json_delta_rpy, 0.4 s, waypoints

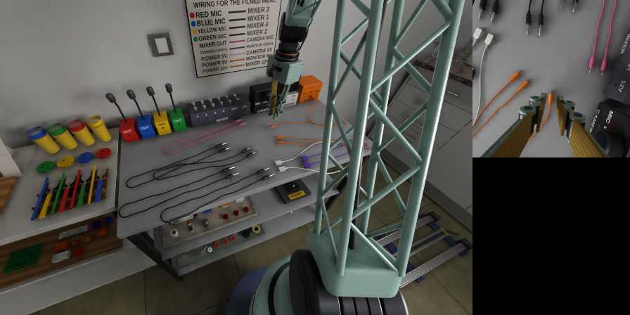R 693 -270 94, -1 6 -100, 98 22 0, 24. Base. Head -22 47. Camera 53 181 607, 63 -25 -74, -37 -93 0

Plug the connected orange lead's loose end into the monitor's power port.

{"arm": {"position": {"x": 3.4, "y": -12.8, "z": -71.6}, "rotation": {"roll": 0.1, "pitch": 0.0, "yaw": 0.0}}}
